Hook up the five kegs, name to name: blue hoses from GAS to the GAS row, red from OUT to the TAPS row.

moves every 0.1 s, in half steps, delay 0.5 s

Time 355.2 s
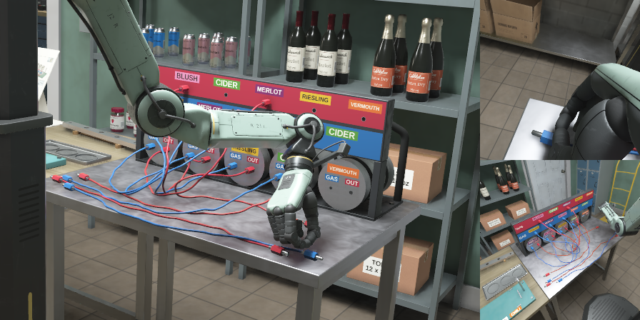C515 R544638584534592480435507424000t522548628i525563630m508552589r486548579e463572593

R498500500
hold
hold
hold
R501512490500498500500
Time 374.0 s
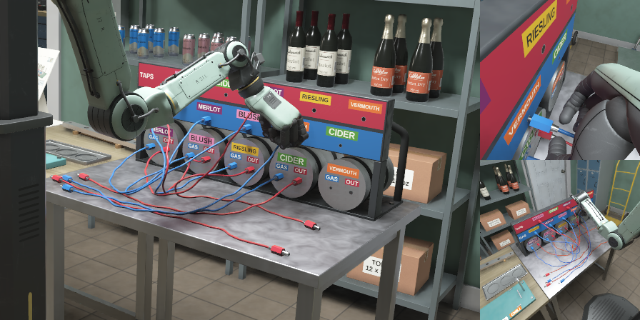C515 R534604672514588545583514446008t522537629i524576631m508552590r487548580e442577600

Rt500504500i500495500
Rt500504500i500500499
Rt500505500i500501499
R500500502t500505500
R504498506t500505500
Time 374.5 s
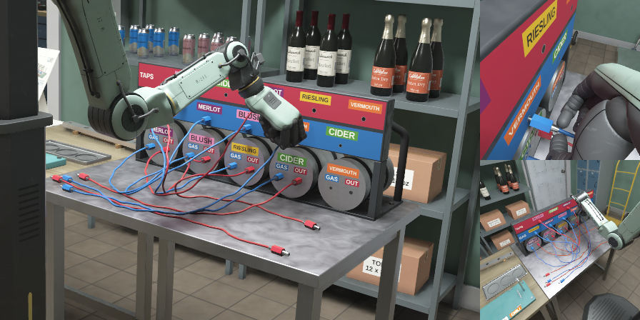C515 R535604672514588545583514446001t522540629i525568631m508552590r487548580e442577600

R509496513t501502499i501497499m500500499
R511496517t502506496i502492496m500500497r500501497
R512496521t503503498i501494498m500499496r500500496
R514494527t502503498m500500496
R516494531r500500498
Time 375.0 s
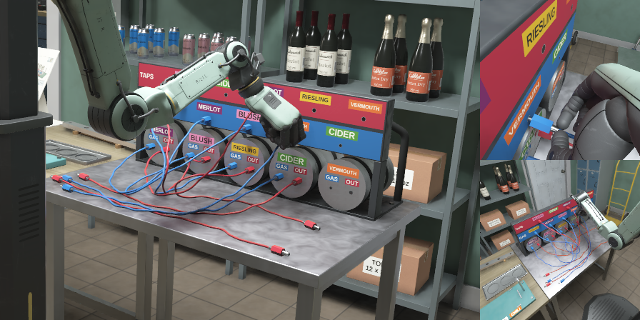C515 R534604672514588545583514446000t522545629i525567631m508552590r487548580e442577600

R519494536
R521496538
R525494544
R528492550
R528492552
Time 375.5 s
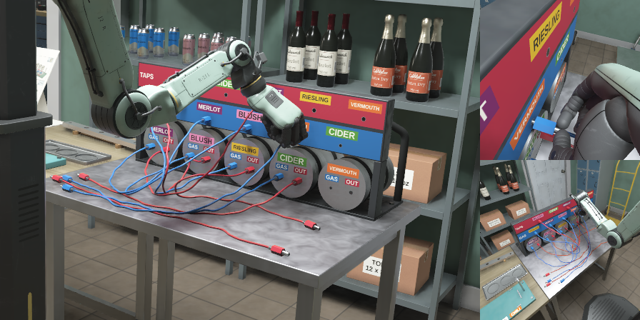C515 R536604673514588544582514445000t520546628i525567630m508552586r487548576e444576603

Ri500496499
R525492544t502500500i500499500m500500501r500500501
R507510513498500502500m500500503r500500503
Rt502499501i500500501r500500504
R509510513i500501501m500500503
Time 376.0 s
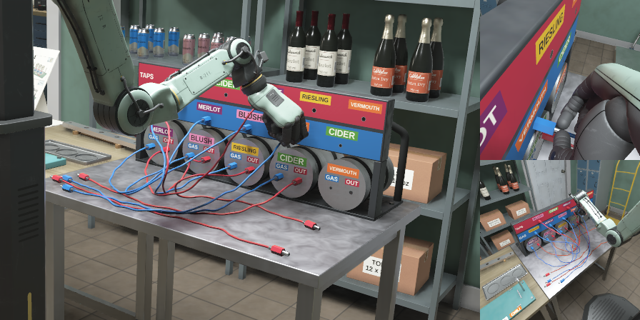C515 R536603674514589544582514444000t520546628i525567630m508552585r487549575e446575604

R509504515500498500500m500500502
Rt501500501i499501503
R509504513t501500501i499502503
R507504511i499502504
R505504508t501500501
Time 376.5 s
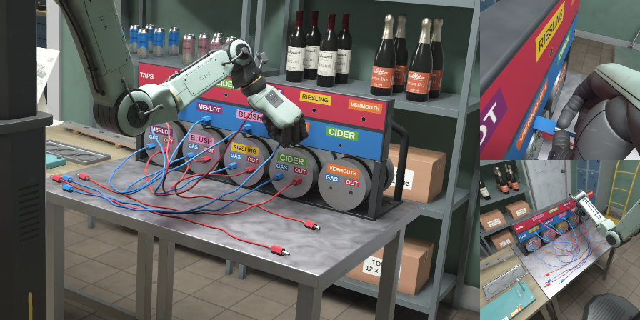C515 R536604674514589543581514443000t521545627i525567628m508552587r487549578e445575604

R504504506i499503504
R504502506t501498501i499505503
R502498506500496500500t502494501i499509502
R500492500502494498500t502489502i499511499
Rt501490500i499511499
